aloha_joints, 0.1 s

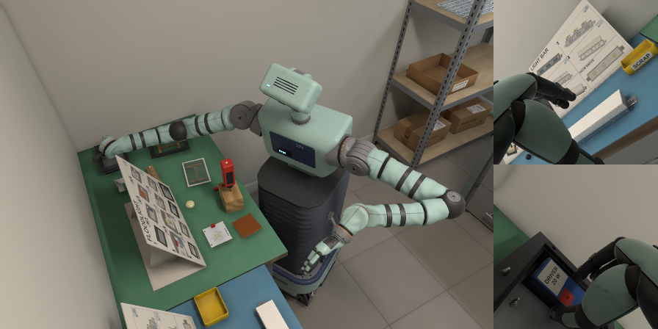R joints 39 64 7 45 29 -112 123, 394 -800 35, -18 -32 -93, -48 -80 37, 17, tips 13 19 105, 13 60 105, 5 38 53. L joints 4 88 4 144 43 -53 79, 463 266 119, 44 -12 -89, -86 23 -46, 81, tips 13 10 103, 18 -89 104, 3 -89 105. Torso joints 156. Base. Camera 1037 457 1165, -56 -42 -71, -56 83 -4
[0.077, 1.532, 0.062, 2.515, 0.744, -0.921, 1.376, 1.00, 0.013, 0.010, 0.103, 0.018, -0.089, 0.104, 0.003, -0.089, 0.105, 0.686, 1.119, 0.123, 0.786, 0.511, -1.958, 2.147, 0.21, 0.013, 0.019, 0.105, 0.013, 0.060, 0.105, 0.005, 0.038, 0.053, 0.156, 0.000, 0.000, 0.000]

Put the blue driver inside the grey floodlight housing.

[0.079, 1.533, 0.061, 2.516, 0.745, -0.922, 1.377, 1.00, 0.013, 0.010, 0.103, 0.018, -0.089, 0.104, 0.003, -0.089, 0.105, 0.686, 1.118, 0.125, 0.787, 0.513, -1.960, 2.147, 0.26, 0.013, 0.017, 0.105, 0.013, 0.062, 0.105, 0.005, 0.038, 0.053, 0.156, 0.000, 0.000, 0.000]
